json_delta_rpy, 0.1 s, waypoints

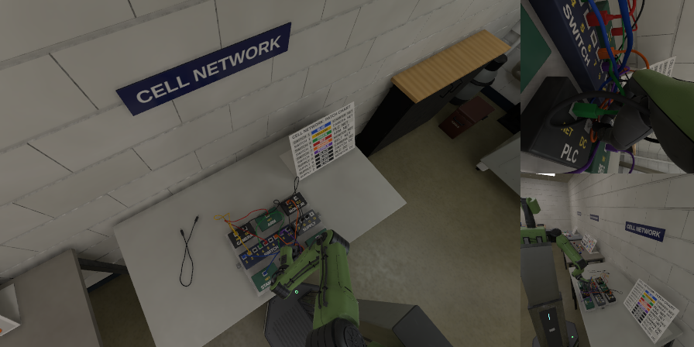R -101 -383 921, -73 17 -66, -26 -96 4, 0, tips 14 36 124, 16 56 126, 7 45 63, -10 43 56. Base. Camera 146 -369 2116, -26 -33 -91, -82 57 2

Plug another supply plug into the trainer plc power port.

{"arm": {"position": {"x": 0.4, "y": 2.6, "z": -4.8}, "rotation": {"roll": 0.1, "pitch": -0.1, "yaw": -0.1}, "thumb": {"thumb_x": 4.5, "thumb_y": 31.0, "thumb_z": -14.7}, "index": {"index_x": 6.5, "index_y": -33.5, "index_z": -18.4}, "middle": {"middle_x": 0.0, "middle_y": 0.0, "middle_z": -0.1}, "ring": {"ring_x": 0.0, "ring_y": -0.4, "ring_z": 0.4}}, "base": {"forward": 0.6, "left": 0.0, "turn_left": 0.0}}
